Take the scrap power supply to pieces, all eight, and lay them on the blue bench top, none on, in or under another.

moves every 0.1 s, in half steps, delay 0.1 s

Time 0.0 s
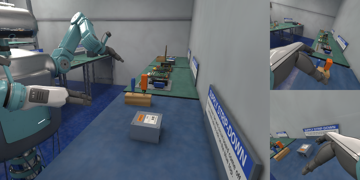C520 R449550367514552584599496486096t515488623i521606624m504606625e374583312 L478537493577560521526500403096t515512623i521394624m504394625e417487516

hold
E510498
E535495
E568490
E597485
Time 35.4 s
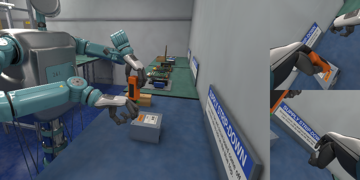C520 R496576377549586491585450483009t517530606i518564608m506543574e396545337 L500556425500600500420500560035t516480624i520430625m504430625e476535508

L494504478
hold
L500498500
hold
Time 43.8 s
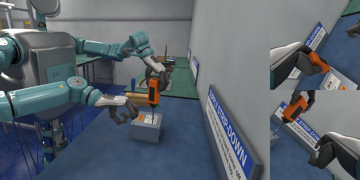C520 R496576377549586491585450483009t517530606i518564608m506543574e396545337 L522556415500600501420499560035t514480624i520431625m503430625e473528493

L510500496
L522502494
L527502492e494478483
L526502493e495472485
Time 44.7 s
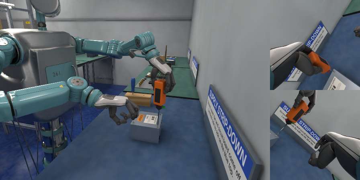C520 R496576377549586491585450483009t517530606i518564608m506543574e396545337 L528557413500600501420499560035t514480624i520431625m503430625e472523489

L499504502
L499510502
L499514502
L498516499
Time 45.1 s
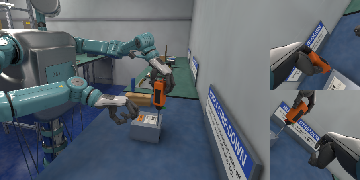C520 R496576377549586491585450483009t517530606i518564608m506543574e396545337 L528558413500600501420499560035t515480624i520431625m503430625e472524489

L498518499
L500520500
hold
L503518503
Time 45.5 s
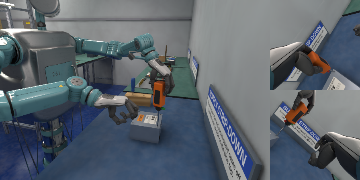C520 R496576377550586490585449483009t517530606i518564608m506543574e396545337 L527559413500600500420500560035t515480624i520431625m503430625e472525489

hold
hold
L502518501
hold
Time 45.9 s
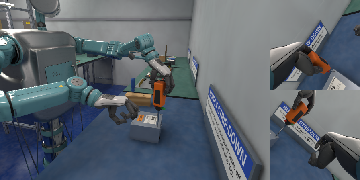C520 R496576377550586490585450483009t517530606i518564608m506543574e396545337 L527558413500600500420500560035t515480624i520431625m503430625e472525489

hold
L501518503
hold
hold
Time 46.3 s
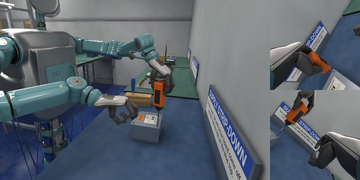C520 R496576377550586491585450483009t517530606i518564608m506543574e396545337 L527558413500600500420500560035t515480624i520431625m503430625e472524489

hold
hold
L501518503
hold
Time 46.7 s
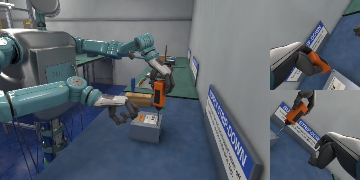C520 R496576377550586490585449483009t517530606i518564608m506543574e396545337 L527558413500600500420500560035t515480624i520431625m503430625e472524489

L502518501
hold
hold
hold
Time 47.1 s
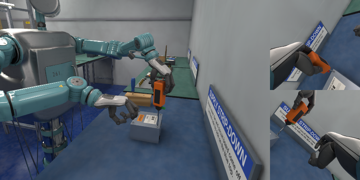C520 R496576377550586490585450483009t517530606i518564608m506543574e396545337 L527558413500600500420500560035t515480624i520431625m503430625e472524489

hold
L503518503
hold
Lt505449475m502518494
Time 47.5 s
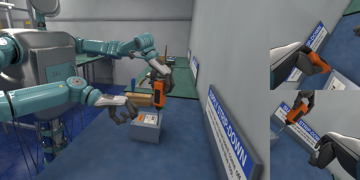C520 R496576377550586490585450483009t517530606i518564608m506543574e396545337 L527558413500600500420500560035t515480624i520431625m503430625e472524489

hold
hold
hold
hold
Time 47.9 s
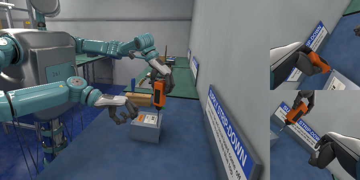C520 R496576377550586490585450483009t517530606i518564608m506543574e396545337 L527558413500600500420500560035t513480624i521431625m505429625e472524489

hold
hold
Lt509449475
hold
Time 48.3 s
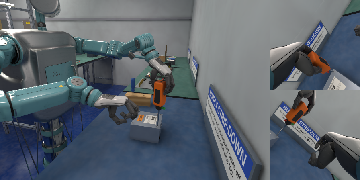C520 R496576377550586490585450483009t517530606i518564608m506543574e396545337 L527558413500600500420500560035t512480624i521431625m505429626e472524489

hold
L499510502
L499504502
L502490501e501486503
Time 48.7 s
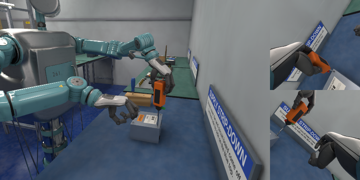C520 R496576377550586491585450483009t517530606i518564608m506543574e396545337 L527558413500600501420500560035t514480624i521431625m505429626e472524489

L501478503e503472508
L504470521e509478525
L508474544e516490545
L515486569e520506568
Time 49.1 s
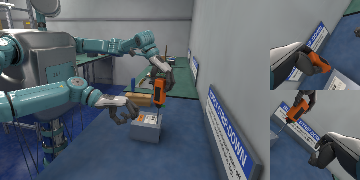C520 R496576377549586491585450483009t517530606i518564608m506543574e396545337 L528555415500600501420500560035t514480624i521431625m505429626e473521492

L519498586e521514582
L520502594e518512589
L518504589499502502500t509449475m500519492
L511510558
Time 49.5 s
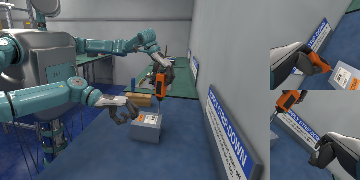C520 R496576377549586491585450483009t517530606i518564608m506543574e396545337 L532554434500600500420500560035t514480624i521431625m505430626e478523512

L507514526
hold
L500502500
hold
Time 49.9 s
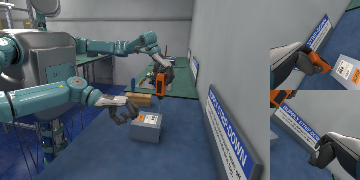C520 R496576377549586491585450483009t517530606i518564608m506543574e396545337 L533556440499600500421499561035t517480624i520431625m504431625e478525515

hold
L504500510
L511502520
L515502526
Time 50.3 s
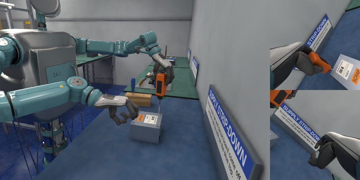C520 R496576377549586491585450483009t517530606i518564608m506543574e396545337 L534556441499600500421499561035t518480624i520431625m504431625e478525516

L514502523t504448475m500517493
L507500514
hold
L500498500
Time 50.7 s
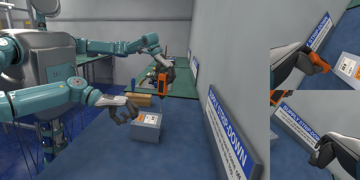C520 R496576377549586491585450483009t517530606i518564608m506543574e396545337 L536557445499600500421499561035t517480624i520431625m503431625e478526519

hold
hold
L494496489
L489494480
L485492474t503448475
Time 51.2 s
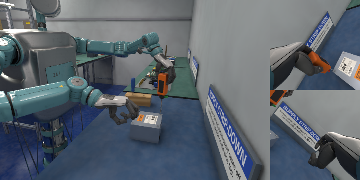C520 R496576377549586491585450483009t517530606i518564608m506543574e396545337 L536557444499600500421499561035t517480624i520431625m503431625e478526518

L486494477
L493496486
hold
hold
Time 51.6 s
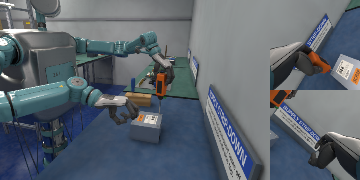C520 R496576377549586491585450483009t517530606i518564608m506543574e396545337 L533556440499600500421499561035t515480624i520431625m503430625e478525515

hold
L503500508
L508500516
L511502522
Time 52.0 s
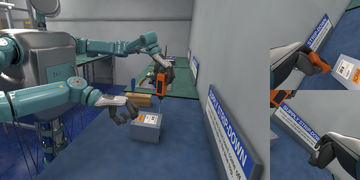C520 R496576377549586491585450483009t517530606i518564608m506543574e396545337 L534556441499600500421499561035t515480624i520431625m503430625e478525516

L511502520
L506500511
hold
hold
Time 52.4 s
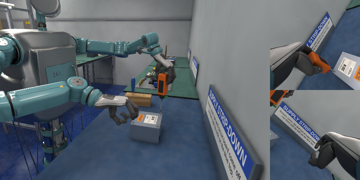C520 R496576377549586491585450483009t517530606i518564608m506543574e396545337 L536557444499600500421499561035t515480624i520431625m503430625e478526518

L500498500
hold
L497498497
L492496488
L489494480
L489494480
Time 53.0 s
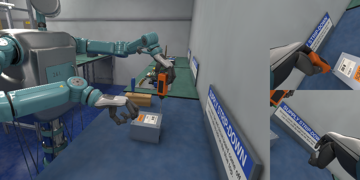C520 R496576377549586490585450483009t517530606i518564608m506543574e396545337 L535557443499600500421499561035t515480624i520431625m503430625e478526516

L491496485
hold
hold
hold
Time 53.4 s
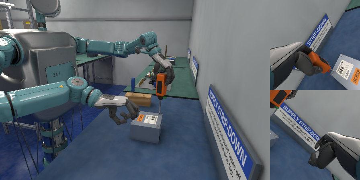C520 R496576377549586491585450483009t517530606i518564608m506543574e396545337 L533556440499600500421499561035t515480624i520431625m503430625e478526515

L505498509
L510500517
L513502520
L511502520
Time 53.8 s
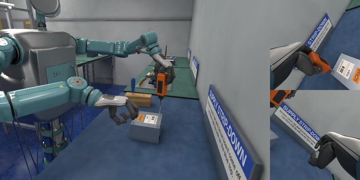C520 R496576377549586491585450483009t517530606i518564608m506543574e396545337 L535557442499600500421499561035t515480624i520431625m503430625e478526517

hold
L500498504
L498496499501500498500
hold
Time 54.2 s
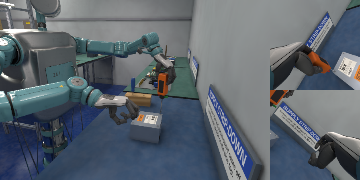C520 R496576377549586491585450483009t517530606i518564608m506543574e396545337 L536557444499600500421499561035t515480624i520431625m503430625e478526518

L500498500
hold
L498504499
L498510499
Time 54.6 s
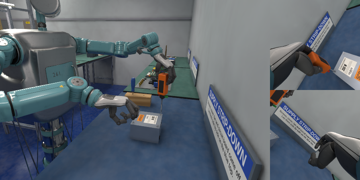C520 R496576377549586491585450483009t517530606i518564608m506543574e396545337 L536557444500600500421500561035t515480624i520431625m503430625e478526518

L498514499
L500516500
L500518500
hold
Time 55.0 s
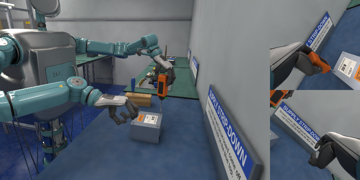C520 R496576377550586490585450483009t517530606i518564608m506543574e396545337 L536559444500600500421500561035t514480624i520431625m503430625e478527518

hold
L501518503
hold
hold
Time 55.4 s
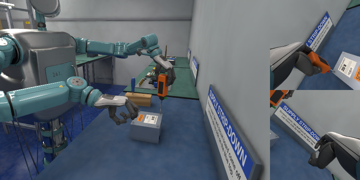C520 R496576377550586491585450483009t517530606i518564608m506543574e396545337 L536559444500600500421500561035t513480624i520431625m503429625e478527518

hold
hold
hold
L501518503
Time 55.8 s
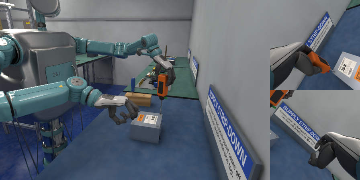C520 R496576377550586491585450483009t517530606i518564608m506543574e396545337 L536558444501600500421500561035t512480624i520431625m503429625e478527518

hold
L501518503
hold
hold
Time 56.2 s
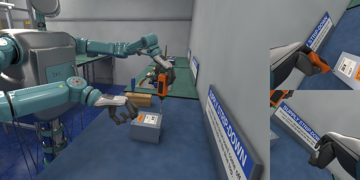C520 R496576377550586491585450483009t517530606i518564608m506543574e396545337 L536558444500600500421500561035t512480624i520431625m503429625e478527518

L502516501
hold
hold
L499516502t509449476m501519493
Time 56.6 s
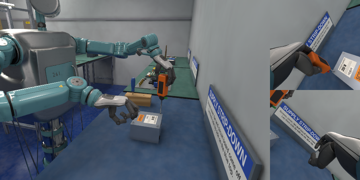C520 R496576377550586491585450483009t517530606i518564608m506543574e396545337 L536558444500600500421500561035t512480624i520431625m503429625e478527518

hold
hold
hold
hold
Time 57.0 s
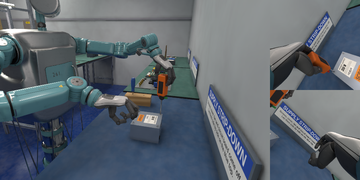C520 R496576377550586491585450483009t517530606i518564608m506543574e396545337 L536558444500600500421500561035t514480624i520431625m503430625e478527518

hold
hold
hold
hold
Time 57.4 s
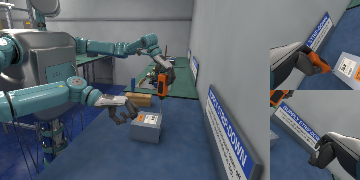C520 R496576377550586490585450483009t517530606i518564608m506543574e396545337 L536558444501600500421500561035t514480624i520431625m503430625e478527518

L501516503
hold
hold
hold
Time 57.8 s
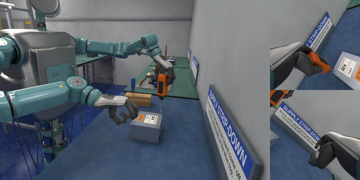C520 R496576377550586491585450483009t517530606i518564608m506543574e396545337 L536558444500600500421500561035t514480624i520431625m503430625e478527518

hold
L502518501
hold
hold
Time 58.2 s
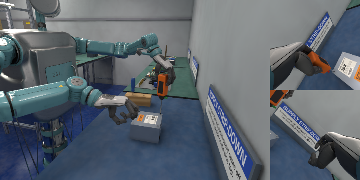C520 R496576377550586491585450483009t517530606i518564608m506543574e396545337 L536558444500600500421500561035t514480624i520431625m503430625e478527518

hold
hold
hold
hold
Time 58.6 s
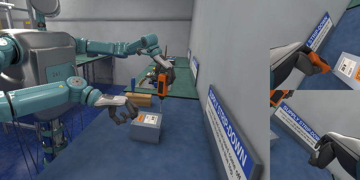C520 R496576377550586491585450483009t517530606i518564608m506543574e396545337 L536558444500600500421500561035t514480624i520431625m503430625e478527518

hold
Lt509449475
hold
L501514503
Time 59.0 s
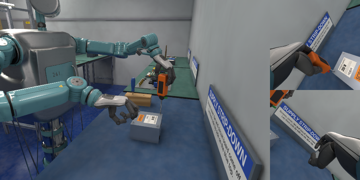C520 R496576377550586491585450483009t517530606i518564608m506543574e396545337 L536558444500600500421500561035t515480624i520431625m503430625e478527518

L501508503
L502500501
L500486500
L498474510500504500500
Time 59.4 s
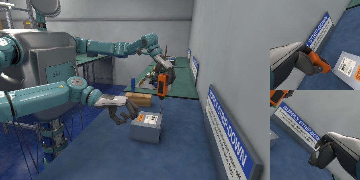C520 R496576377549586491585450483009t517530606i518564608m506543574e396545337 L536558444500600501421499561035t517480624i520430625m503431625e478527518

L491468533500514500500
L487476559500524500500
L481488583498532499500t504448475i500534485
L479496595497538501500
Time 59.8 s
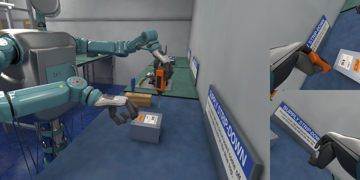C520 R496576377550586491585450483009t517530606i518564608m506543574e396545337 L534553453500600501429500570035t518480624i520430625m503431625e478526524

L477500599499542502500
L477500599502542501500
L477500599500542500500
L477500599499542502500e474500565
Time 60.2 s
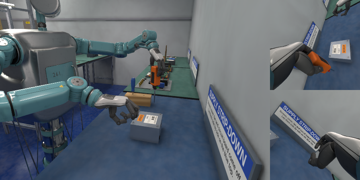C520 R496576377550586491585450483009t517530606i518564608m506543574e396545337 L528553476500600500456500590035t517480624i520431625m503431625e473530546

L476502601499542502500
L476500601499542502500t503449475
L477504599501542503500
L477504599502542501500
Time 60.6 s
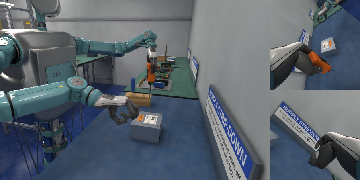C520 R496576377550586491585450483009t517530606i518564608m506543574e396545337 L524554495500600500481500598035t516480624i520431625m503431625e468530555

L477504599500542500500
L476506596499540502500
L478510591499538502500
L483516573502532501500
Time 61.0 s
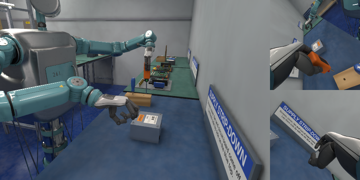C520 R496576377550586491585450483009t517530606i518564608m506543574e396545337 L519555518500600499515501599035t515480624i520431625m503430625e463530563

L491520539502518501500
L495520511
hold
L500502500
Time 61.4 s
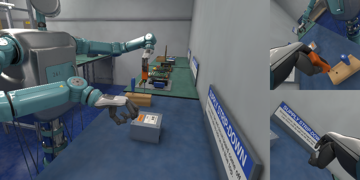C520 R496576377549586491585450483009t517530606i518564608m506543574e396545337 L517559523499600500523500597035t515480624i520431625m503430625e462531564

hold
hold
L500500506
L500502511
L499508513
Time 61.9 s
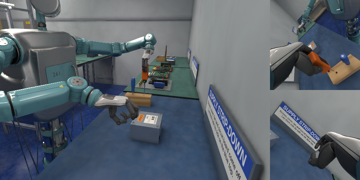C520 R496576377549586491585450483009t517530606i518564608m506543574e396545337 L517559523499600500523500597035t515480624i520431625m503430625e462531564

L498512510
L498516506
L500520500
L500530500e496506505
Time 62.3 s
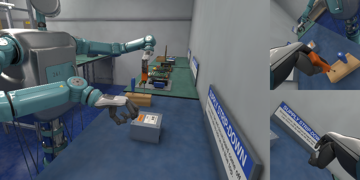C520 R496576377549586491585450483009t517530606i518564608m506543574e396545337 L517563525499600500522500597035t515480624i520431625m503430625e461532565

L498540499e493508506
L500550500
L500554500
L500546500
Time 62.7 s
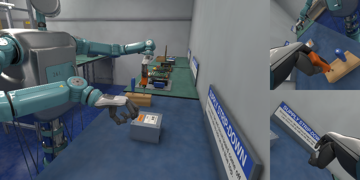C520 R496576377550586490585450483009t517530606i518564608m506543574e396545337 L517571525499600500522500597035t515480624i520431625m503430625e460534566

L500532500t504449476m502518493
L498516499
hold
hold
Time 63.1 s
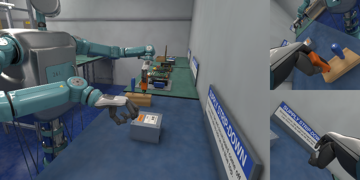C520 R496576377549586491585450483009t517530606i518564608m506543574e396545337 L517579525499600500522500597035t514480624i520431625m505430626e459537566

hold
L500500500t502472492i500518495m500510497
Lt501500500i499500500m500501500
Lt501501500i500499500m500499500
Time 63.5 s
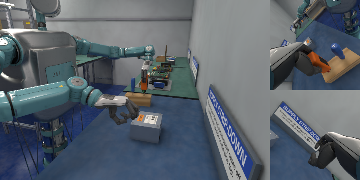C520 R496576377549586491585450483009t517530606i518564608m506543574e396545337 L517579525499600500522500597035t513480624i521431625m505429626e459537566

Lt501501500i499498500m500499500
Lt501500500i500498500m500498500
Lt500501500i500498500m500497500
Lt501506499i500492499m500492499
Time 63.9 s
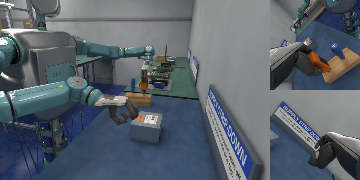C520 R496576377549586491585450483009t517530606i518564608m506543574e396545337 L517579525499600500522500597041t513484624i520428626m505427626e459537566

Lt501509500i500487500m500488500
Lt502511500i500484500m500486500
Lt501507500i501491500m499491500
Lt501503500m499497500
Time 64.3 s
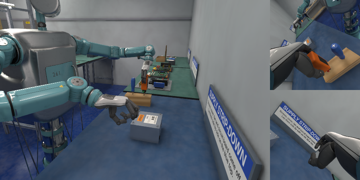C520 R496576377549586491585450483009t517530606i518564608m506543574e396545337 L517579525499600500522500597064t515493624i521414626m505414626e459537566

hold
L500490500
L500472500t500499500
L500450500
L500428500
